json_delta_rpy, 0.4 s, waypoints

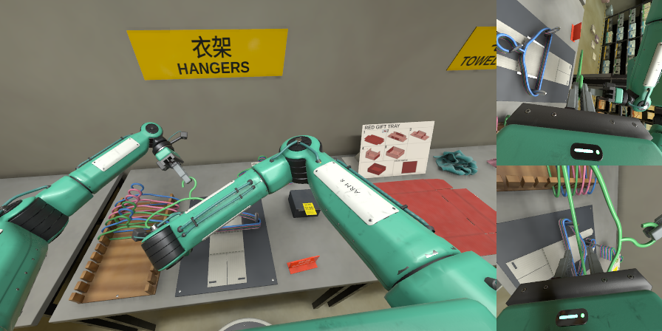R 452 150 201, 64 0 -77, 77 1 64, 30. L 589 161 276, -62 -58 -53, -65 -1 76, 6. Base. Camera 139 -7 743, 73 -8 -68, -11 -99 0

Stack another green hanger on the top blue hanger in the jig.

{"right": {"position": {"x": 16.8, "y": 4.4, "z": -15.3}}, "left": {"position": {"x": 0.1, "y": 0.8, "z": 0.1}, "grip": 0.00}, "base": {"forward": 0.0, "left": 0.2, "turn_left": 0.0}}
